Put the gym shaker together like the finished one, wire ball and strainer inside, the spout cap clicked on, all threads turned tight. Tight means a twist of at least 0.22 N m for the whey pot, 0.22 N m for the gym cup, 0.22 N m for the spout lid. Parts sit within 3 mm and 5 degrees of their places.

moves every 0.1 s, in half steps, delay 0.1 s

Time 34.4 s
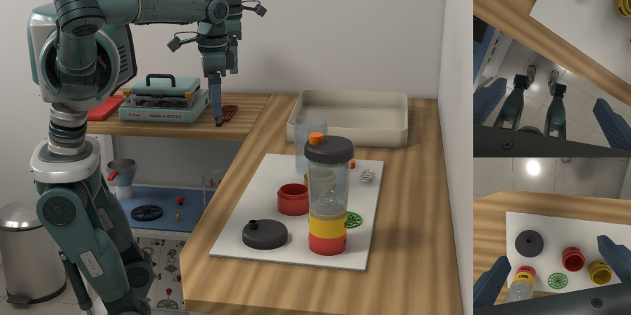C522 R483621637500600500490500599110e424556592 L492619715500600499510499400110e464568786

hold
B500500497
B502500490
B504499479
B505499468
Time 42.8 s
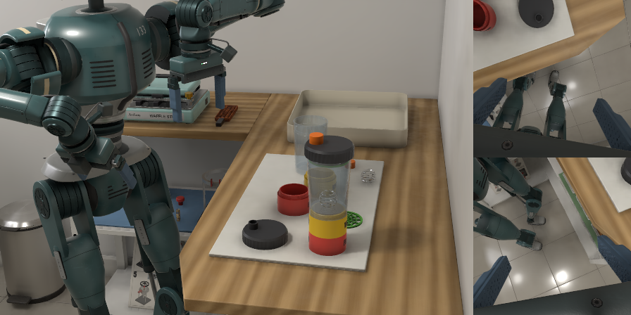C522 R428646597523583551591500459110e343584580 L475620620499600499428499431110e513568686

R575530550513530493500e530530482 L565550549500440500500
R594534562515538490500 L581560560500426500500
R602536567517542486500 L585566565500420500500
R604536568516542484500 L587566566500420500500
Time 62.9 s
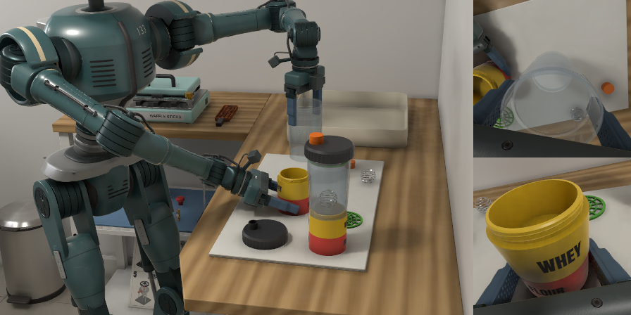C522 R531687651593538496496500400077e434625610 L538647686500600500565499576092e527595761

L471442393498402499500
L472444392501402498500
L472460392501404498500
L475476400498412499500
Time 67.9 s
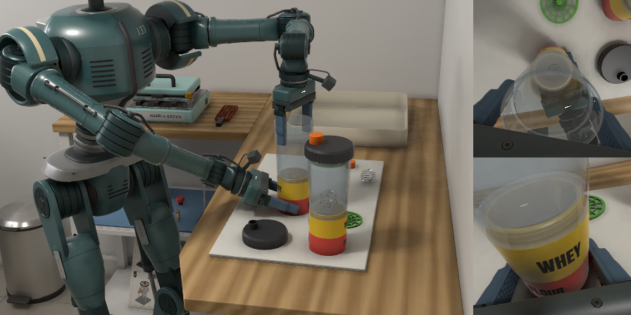C522 R531687651593538496496501400077e434625610 L528645648500600500434500425092e534596723

L500504500500532500500
L499504497500524500500
L498504499500516500500
hold
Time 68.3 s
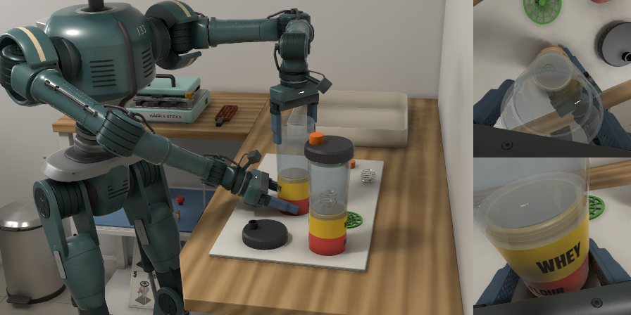C522 R531687651593538495495501400077e434625610 L528645648500600500418500443092e534597724

hold
L500500500500500500513
hold
hold
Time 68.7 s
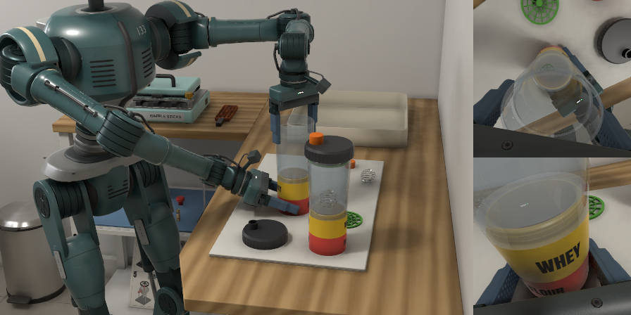C522 R531687651593538496495501400077e434625610 L528645648500600500416500445095e534597724

hold
L500498500
L500484500500502500500
L500466500
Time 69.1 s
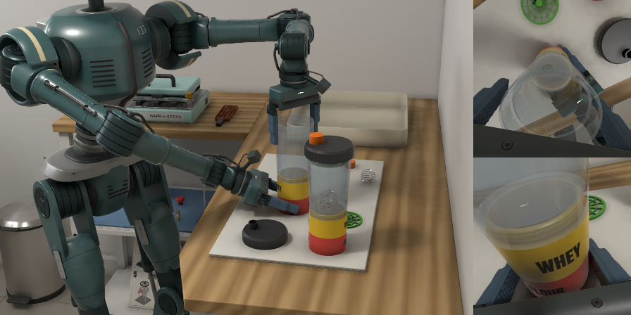C522 R531687651593538497496500400077e434625610 L528645648500600500416500445105e534597724

L498446499
L502432501500496500500
L520418504500462500500
L544416510498422499460
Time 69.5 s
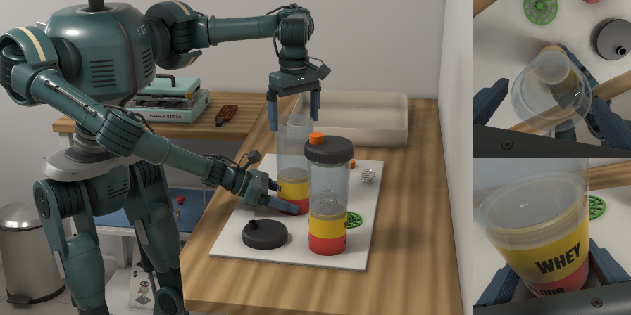C522 R531687651593538496496500400077e434625610 L528635648500600500416500445105e534593723

L573458517498400499460
L594518524500394500460
L600562529502394501463
L596576532500394500500e503524524
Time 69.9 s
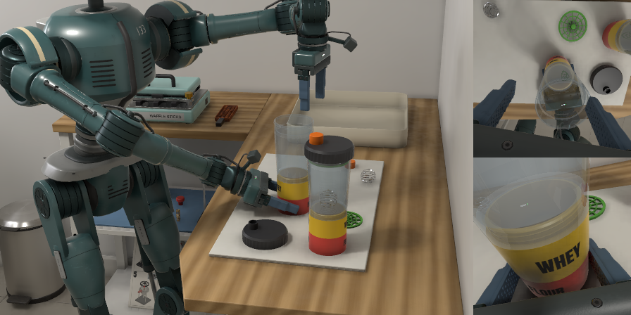C522 R531687651593538496496500400077e434625610 L539625651500600499456500410089e533590725

L589580542501396498500e502526530
L582580554501396498500e501530535
L572580564499406497500e499530543
L566580570499422497500e498528545
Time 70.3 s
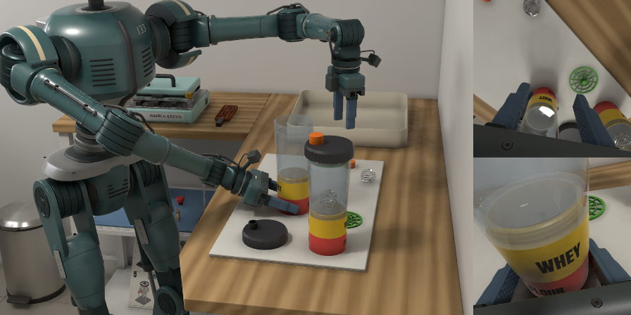C522 R531687651593538496496501400077e434625610 L561643660499600500539501408056e534595730

L559578575500452500500
L554580577
L544588570
L536590556
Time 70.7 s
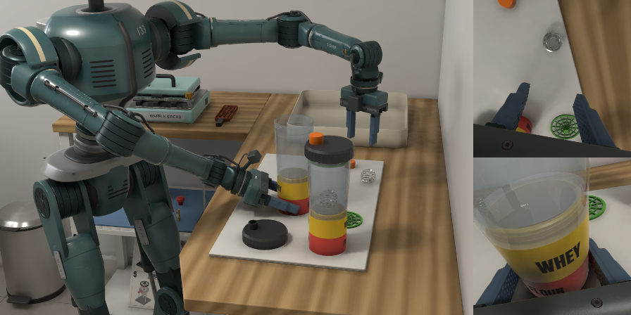C522 R531687651593538496496500400077e434625610 L574660675499600500571501429056e533601739

L523574533
L512550516499500497500
L503526504
hold
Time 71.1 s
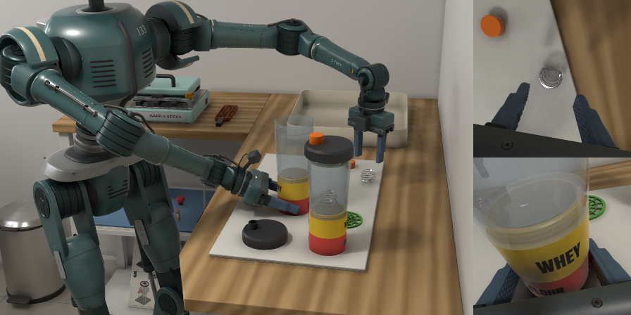C522 R531687651593538496496500400077e434625610 L579675683500600500570500429056e533607741

hold
hold
L501514503
L501532507
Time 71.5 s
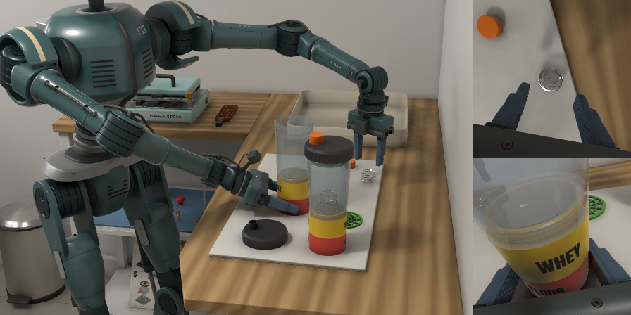C522 R531687651593538496496500400077e434625610 L580677684501600500570499429056e533607741

L499548506501498503500
L501550503
L499542502
L500528500
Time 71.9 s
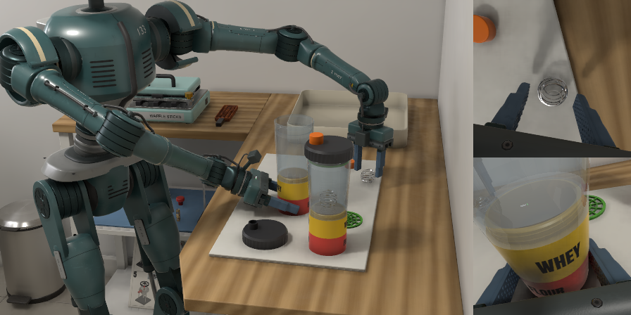C522 R531687651593538496496501400077e434625610 L580686685499600500571501430056e532610740

L500512500
hold
hold
L500500500500500500475
hold
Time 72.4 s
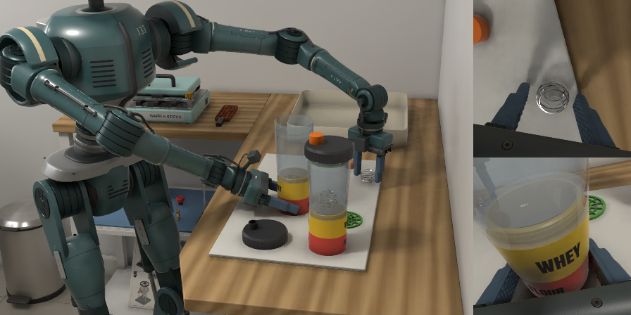C522 R531687651593538496496500400077e434625610 L579689685499600500571500430056e532612739

L500500500
hold
hold
hold
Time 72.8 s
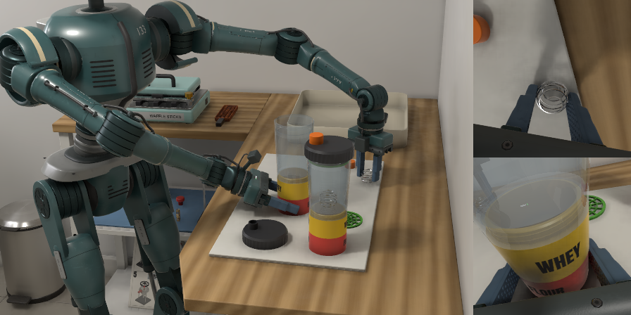C522 R531687651593538496496500400077e434625610 L580689685499600500571501430037e532612739

L500494500
L500472500500498500500
L498444499500496500500
L493414496500494500500
L487398491500494500500
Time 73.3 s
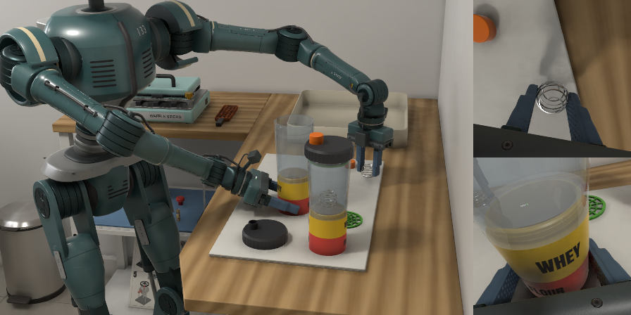C522 R531687651593538496496500400077e434625610 L579683685499600500572500431037e532610741

L481390485501492498500
L472394480500492500500e501456510
L462398473500492500500e501460503
L454404468500492500500
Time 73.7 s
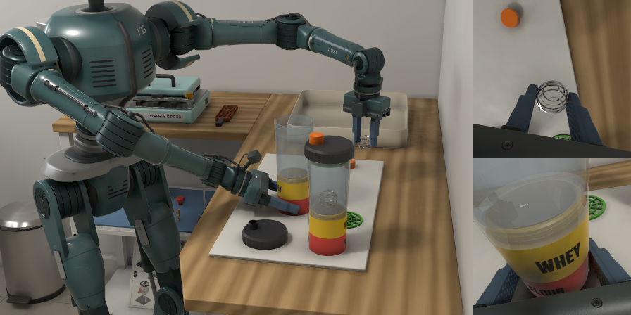C522 R531687651593538496496500400077e434625610 L576661682500600500576500434037e533602744

L444414460502492501500
L436422454502492501500
L428432447500492500500
L425440446500492500500
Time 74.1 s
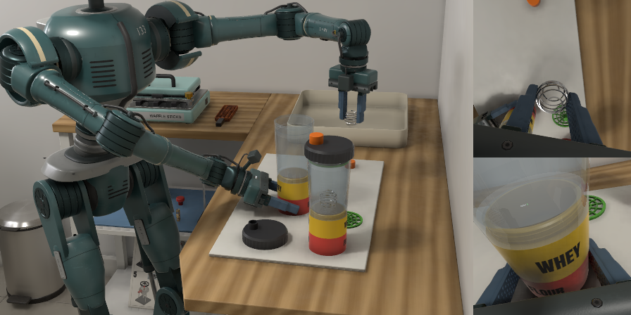C522 R531687651593538496496500400077e434625610 L564643674500600500579500439037e533596742

L421446441500492500500
L421448441500492500500
L419452440500492500500
L418458442500492500500e499472447
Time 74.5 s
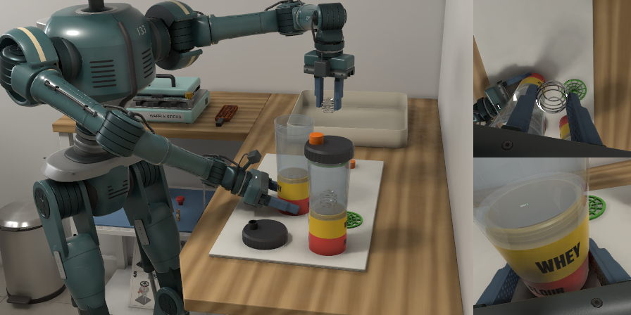C522 R531687651593538496496500400077e434625610 L548631662501600500583499444037e533592735

L419470440500494500500
L425486446500494500500
L448510462499494502500
L474524481
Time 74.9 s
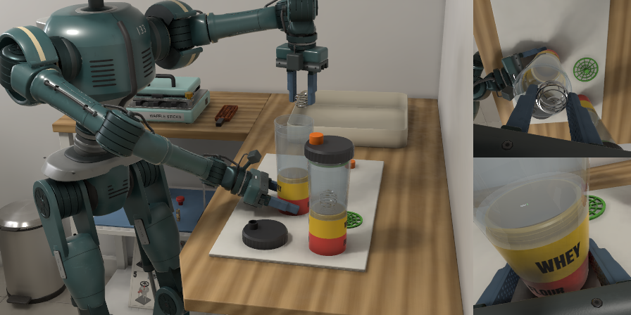C522 R531687651593538496496501400077e434625610 L531625650501600501585499448037e533587724

L494520494
hold
hold
hold
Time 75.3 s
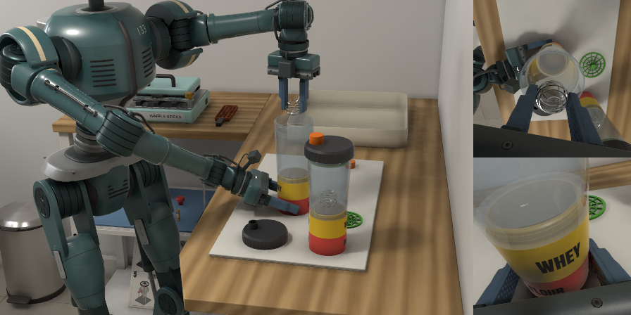C522 R531687651593538496496500400077e434625610 L528628648500600500586500449037e533588722

L503520504
L503542506
L501562507
L500572504
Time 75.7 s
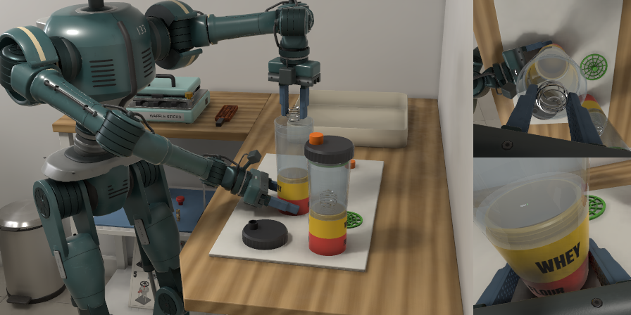C522 R531687651593538496496501400077e434625610 L528633649500600500586500449037e533590723

L499576502
L502574501
L500562500
L500546500
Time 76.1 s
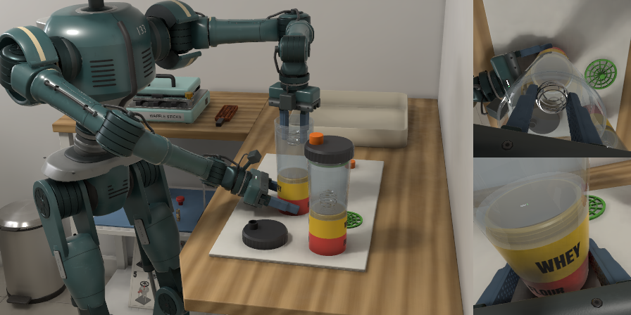C522 R531687651593538496496500400077e434625610 L528649649500600500586500449037e534597724

L500530500
L500518500
L500508500
hold
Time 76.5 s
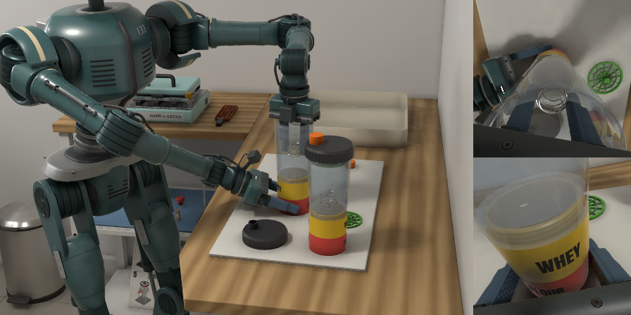C522 R531687651593538496496500400077e434625610 L529655649500600500586500449037e534600725

hold
L500500500500500500510
L500500500500500500505
hold
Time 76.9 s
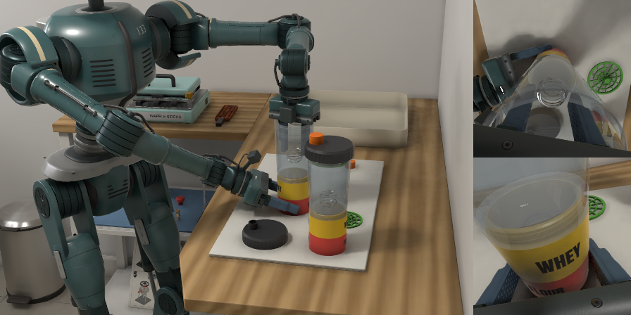C522 R531687651593538496496501400077e434625610 L529655649500600500586500449046e534600725

hold
L500496500
L500480500
L498458499
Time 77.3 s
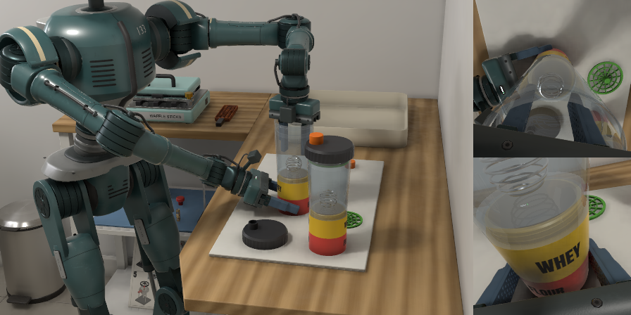C522 R531687651593538496496500400077e434625610 L529654649500600500586500449042e534600725

L498438499e499470497
L498424499e498462495
L500418500
L504420493
